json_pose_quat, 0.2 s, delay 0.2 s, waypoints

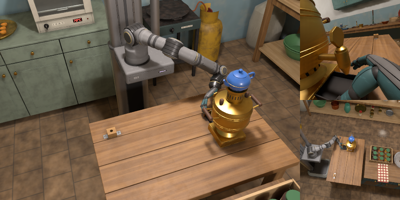R 504 268 853, 82 -1 -57, -1 -100 0, 81, tips 13 -12 102, 18 89 104, 4 89 105. Base. Camera 1352 -336 1867, -70 22 -68, 33 94 -4
{"arm": {"position": [0.504, 0.268, 0.853], "rotation": [0.002, 0.887, -0.005, 0.462], "gripper": 0.081, "thumb": [0.013, -0.012, 0.102], "index": [0.018, 0.089, 0.104], "middle": [0.004, 0.089, 0.105]}, "base": [0.000, 0.000, 0.000]}

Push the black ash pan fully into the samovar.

{"arm": {"position": [0.470, 0.269, 0.843], "rotation": [0.004, 0.838, -0.004, 0.546], "gripper": 0.063, "thumb": [0.013, 0.001, 0.104], "index": [0.018, 0.076, 0.105], "middle": [0.004, 0.076, 0.105]}, "base": [-0.001, 0.000, 0.000]}
